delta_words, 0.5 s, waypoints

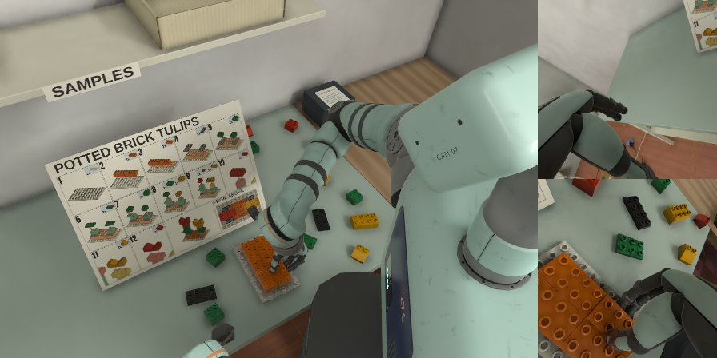R 64 841 479, -34 92 -18, 82 39 43, 24, tips 12 19 104, 20 55 105, 5 55 105. L -139 644 154, 0 100 0, 99 0 -16, 81, tips 13 10 103, 18 -89 104, 3 -90 105. Base. Camera 1630, 3 75 66, 100 -4 0

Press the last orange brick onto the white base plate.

R away 1 tipaway 1 tipright 1 open 5t501500500i500506500m500504500 L right 1 up 1 tipaway 0 B500500500
